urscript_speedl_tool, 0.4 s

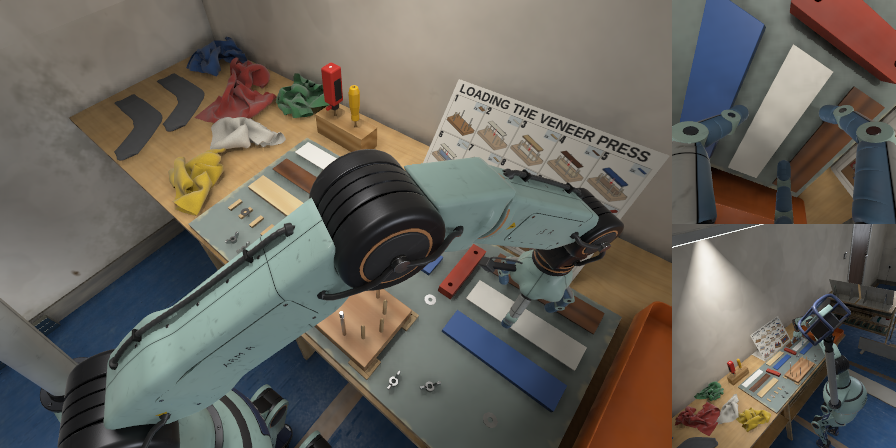R 311 674 307, 0 100 -1, 67 0 74, 89, tips 0 -53 147, 46 26 147, -46 26 147. Base. Camera 741, -6 79 61, 100 7 0

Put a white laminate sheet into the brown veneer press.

speedl(in_tool([-0.005, 0.005, 0.071, 0.02, -0.01, 0.02]), a=5)
rq_move(95)
set_thumb([0.000, 0.000, 0.000])
set_index([0.000, 0.000, 0.000])
set_middle([0.000, 0.000, 0.000])
set_base([0.000, 0.000, 0.000])
